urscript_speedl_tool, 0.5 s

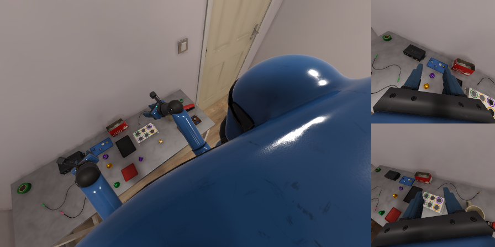R -215 594 412, -75 57 32, 40 0 92, 51. L -518 638 151, -68 58 45, 56 0 83, 51. Base. Camera 1713, 0 88 48, 100 0 0

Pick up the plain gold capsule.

speedl(in_tool([-0.076, -0.001, 0.054, 0.00, 0.00, 0.00]), a=5) # right
rq_move(116) # right
speedl(in_tool([-0.074, 0.001, 0.055, 0.00, 0.00, 0.00]), a=5) # left
rq_move(116) # left
set_base([0.000, 0.000, 0.000])
